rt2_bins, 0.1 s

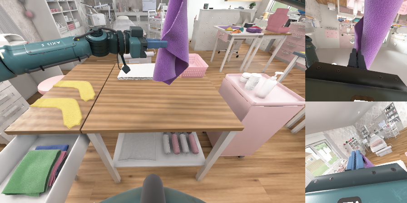R 597 -84 1359, 90 39 18, 43 -82 -38, 3. L 567 -35 1164, 32 -94 -9, 94 31 13, 3. Base. Head 0 40. Camera 114 0 1280, 77 0 -64, 0 -100 0

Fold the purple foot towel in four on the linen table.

0 127 127 126 126 116 132 254 126 132 129 135 126 129 255 128 128 128 128 128
